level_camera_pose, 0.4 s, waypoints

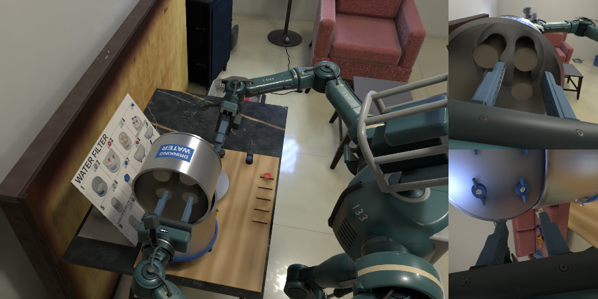R 8 804 876, -25 26 -93, -11 95 29, 42. L -86 743 612, 20 0 98, 98 9 -20, 49. Base. Camera 1836, 2 69 73, 100 -3 0
R502701469475526407489595529042 L478686403520500598598509480049 B500500500

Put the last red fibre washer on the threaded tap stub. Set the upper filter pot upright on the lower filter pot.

R512712476472553420435551556042 L476681404520501598584448483040
